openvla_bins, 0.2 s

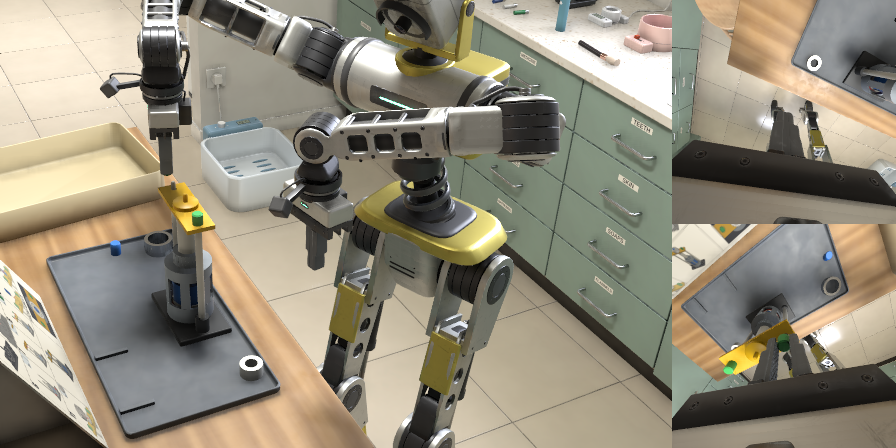R -285 -102 1594, -5 84 54, -17 -54 83, 17. L -31 55 1453, -3 85 53, -62 -43 65, 0. Camera 1909, 4 -84 -54

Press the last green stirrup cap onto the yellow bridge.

134 130 134 128 130 129 0 128 128 128 128 128 128 0
